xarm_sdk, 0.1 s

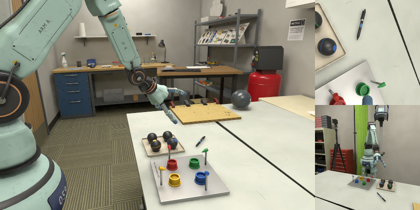R 514 318 238, 67 30 -68, 57 -79 22, 142, tips 0 -82 147, 71 41 147, -71 41 147. Base. Camera 261 -543 522, 20 94 -29, 98 -22 -2
arm.set_servo_cartesian([513.6, 317.6, 238.5, 162.2, -44.3, 48.7])
arm.set_gripper_position(850)
arm.move_thumb(0.0, -81.8, 146.7)
arm.move_index(70.8, 40.8, 146.7)
arm.move_middle(-70.9, 40.8, 146.7)
base.move(0.0, 0.0, 0.0)

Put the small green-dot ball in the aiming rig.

arm.set_servo_cartesian([478.5, 379.8, 199.8, 156.5, -44.5, 60.2])
arm.move_index(70.7, 40.7, 146.8)
arm.move_middle(-70.7, 40.7, 146.8)
base.move(-0.1, 0.0, 0.0)
